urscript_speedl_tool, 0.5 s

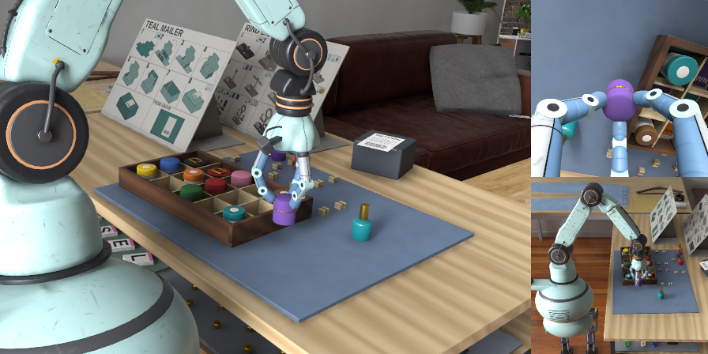R 64 422 1017, 0 100 1, -50 -1 86, 34, tips 0 -25 146, 22 12 146, -21 12 146. Base. Camera 518, 2 36 93, 100 -6 0

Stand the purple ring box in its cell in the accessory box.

speedl(in_tool([0.015, 0.066, -0.040, 0.01, 0.01, 0.62]), a=5)
rq_move(221)
set_thumb([0.000, 0.002, -0.001])
set_index([-0.002, 0.002, 0.001])
set_middle([0.001, -0.001, -0.001])
set_base([0.000, 0.000, 0.000])
